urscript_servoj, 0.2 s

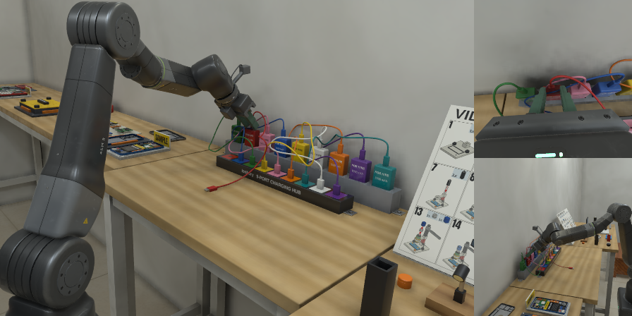R joints -26 32 70 -29 39 42, 723 188 121, 71 1 -71, 1 -100 -1, 28. Torso joints 226. Base. Camera -130 -672 385, 65 70 -29, 74 -67 4
servoj([-0.4570, 0.5623, 1.2301, -0.4996, 0.6749, 0.7361])
rq_move(191)
set_torso([0.226])
set_base([0.000, 0.000, 0.0000])

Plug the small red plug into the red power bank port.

servoj([-0.4583, 0.5639, 1.2323, -0.5060, 0.6743, 0.7409])
rq_move(185)
set_base([0.000, 0.000, 0.0004])
